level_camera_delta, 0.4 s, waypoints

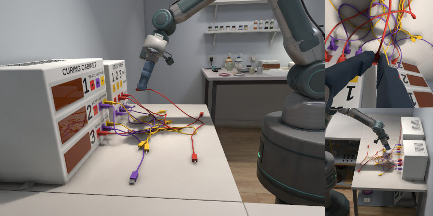R -82 150 761, -37 91 -19, 7 -18 -98, 12. Base. Camera 314, -1 30 96, 100 3 0

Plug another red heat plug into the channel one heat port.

R442505534501515500488 B500500500
